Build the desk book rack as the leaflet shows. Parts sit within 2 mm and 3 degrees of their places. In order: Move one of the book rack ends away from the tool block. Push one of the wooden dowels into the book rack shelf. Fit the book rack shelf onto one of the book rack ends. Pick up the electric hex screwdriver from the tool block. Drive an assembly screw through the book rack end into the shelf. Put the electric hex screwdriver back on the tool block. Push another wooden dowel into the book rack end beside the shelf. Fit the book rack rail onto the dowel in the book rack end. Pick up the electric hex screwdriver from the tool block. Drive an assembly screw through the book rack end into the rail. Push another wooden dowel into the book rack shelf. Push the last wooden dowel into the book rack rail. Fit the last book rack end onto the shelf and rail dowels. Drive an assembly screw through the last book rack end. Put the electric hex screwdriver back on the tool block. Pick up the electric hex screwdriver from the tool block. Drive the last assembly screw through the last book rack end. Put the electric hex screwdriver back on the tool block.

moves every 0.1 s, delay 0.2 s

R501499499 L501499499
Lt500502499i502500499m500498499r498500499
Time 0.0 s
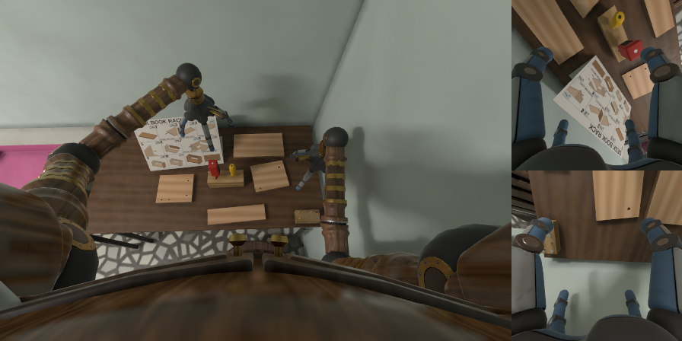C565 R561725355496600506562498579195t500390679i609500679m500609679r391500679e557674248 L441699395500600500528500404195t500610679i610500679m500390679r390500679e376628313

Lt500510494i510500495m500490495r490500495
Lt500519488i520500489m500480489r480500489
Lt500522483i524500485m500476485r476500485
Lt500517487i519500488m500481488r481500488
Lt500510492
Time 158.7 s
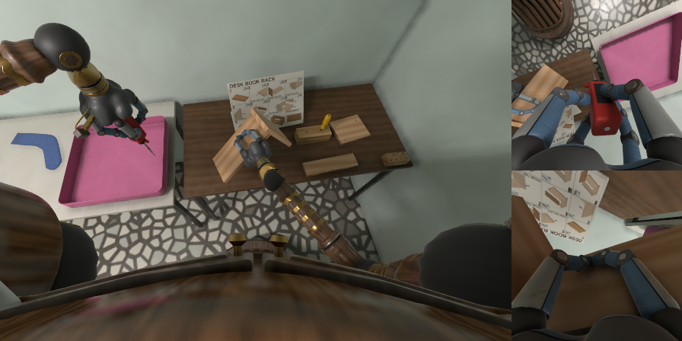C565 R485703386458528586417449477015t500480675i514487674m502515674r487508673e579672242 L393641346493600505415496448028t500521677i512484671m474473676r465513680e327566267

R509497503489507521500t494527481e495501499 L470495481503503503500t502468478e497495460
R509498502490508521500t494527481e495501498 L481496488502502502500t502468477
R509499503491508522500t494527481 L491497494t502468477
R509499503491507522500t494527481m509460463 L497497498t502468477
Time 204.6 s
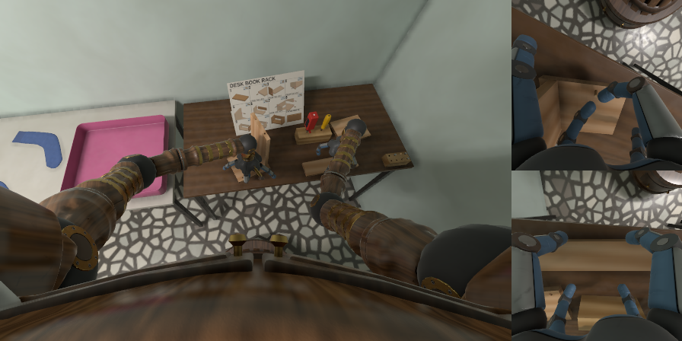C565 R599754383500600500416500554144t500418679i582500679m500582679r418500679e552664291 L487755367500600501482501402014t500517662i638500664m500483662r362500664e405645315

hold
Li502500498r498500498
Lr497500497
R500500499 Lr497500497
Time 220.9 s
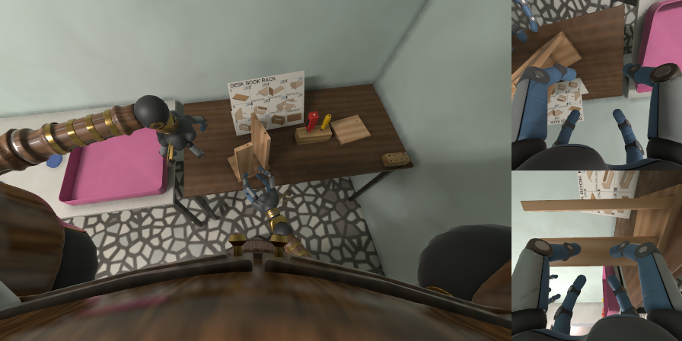C565 R493728348455500590436569468069t500452678i540500679m500540679r460500679e569669212 L424674362502596530428522434112t500571679i558500679m500439679r442500679e337596284

Rt500502500i496500499m500497499r504500499 L453497497487493500500t500488500i488500500m500513500r512500500e489478487
Rt500508497i482500494m500483494r517500494 L456497498486494500500t500487500i495500500m500506500r505500500
Rt500505500i499500500m500498500r501500500 L464497498487495500500t500487500i496500500m500506500r504500500
Rt500509497i491500496m500491496r509500496 L474497498489496501500i499500500m500502500r501500500
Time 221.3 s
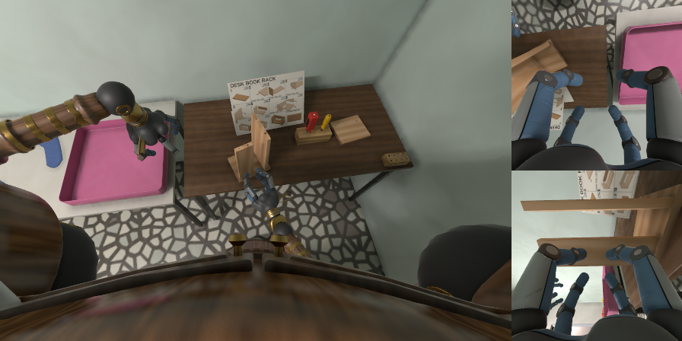C565 R493728348455500590436569468056t500460679i535500678m500535678r466500678e570669212 L405673360501599514435512425085t500557679i545500679m500453679r454500679e332587277

Rt500498502i507500503m500507503r493500503 L486498498493498501500t500492497i486500496m500515496r514500496
Rt500498501 L495498498497499501500t500497500i499500500m500502500r501500500
Rt500498502 Lt500494499i494500498m500507498r506500498
Rm500502501 Lt500484495i482500492m500518492r518500492
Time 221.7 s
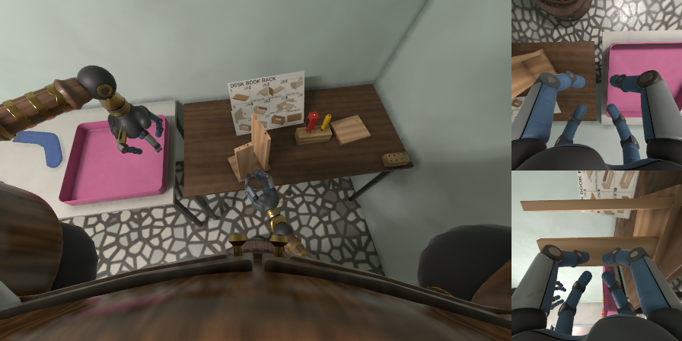C565 R493728348456500590435569468048t500465678i532500678m500532678r468500678e570669211 L395672359501600500439501421062t500544678i537500677m500463677r462500677e332584278

Lt500500501i504500501m500496501r496500501
Lt500505502 B502499498
Lt500508503 B506495490
B511489478
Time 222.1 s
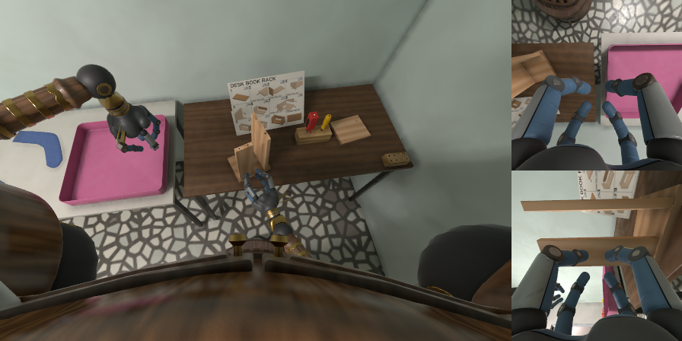C565 R493728348456500590436569468050t500465679i534500679m500535679r466500679e570669212 L395672359500600500439500421057t500540678i537500677m500463677r463500677e332584279

B517483466
B523478456
L504499502m500499500 B528473446
B532468438
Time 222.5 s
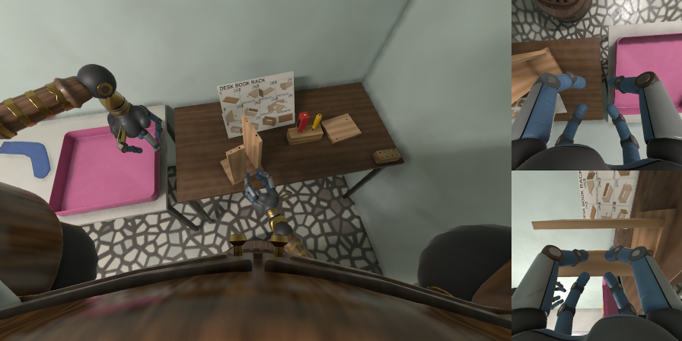C564 R495728349456500590436570468050t500465679i534500679m500535679r466500679e572669213 L396672360501600501439501421065t500543679i542500678m500458679r458500678e336584285

B535465432
B536463428
B537462425
B537462425
